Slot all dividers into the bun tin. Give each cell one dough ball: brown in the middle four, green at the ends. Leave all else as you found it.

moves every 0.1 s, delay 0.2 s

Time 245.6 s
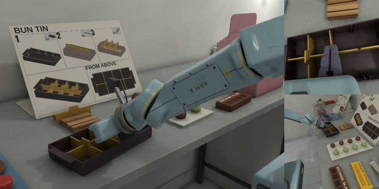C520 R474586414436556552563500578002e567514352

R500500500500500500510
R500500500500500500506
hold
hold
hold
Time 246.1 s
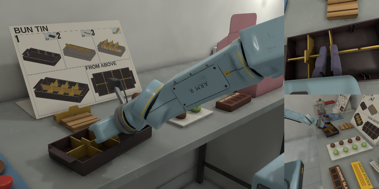C520 R474586414436556552563500578012e567514352

R500498500
R500496500
R500490501500499500500
R499483503500498500500
R497480506500495499500
R494482509499491498500
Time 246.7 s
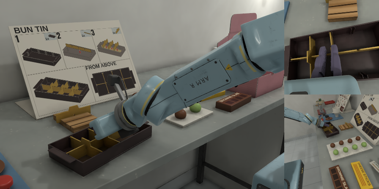C520 R474582414435556551562500579012e567512353

R490487513499488498500
R488492516499485498509
R487495517498482498500
R487497518498481498500
R486498518499481498500
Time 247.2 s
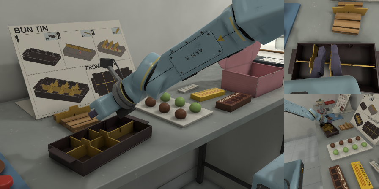C520 R469575421428559536544499590019e566503363

R486498518499481498500
R487498518499482499500
R486497519499481499500
R486498518500481499500
R487499519500482500500
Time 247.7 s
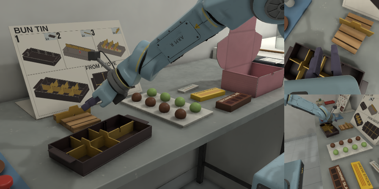C520 R462574430422562508510499599021e557500381

R487500518499481500500
R487500519499481500500
R487499520500481501500
R487500518500481502500
R487501519499481501500
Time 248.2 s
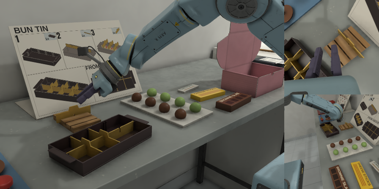C520 R454573440424562481475499597021e549502402

R488501519499482501500
R489502518498483502500e486525537
R489503517498483502500
R491505514499486502500
R494505511499490502500
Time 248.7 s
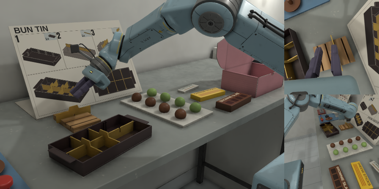C520 R448574450433559455444500583021e542512423

R496505506499494501500
R498504503
R500502500
hold
hold
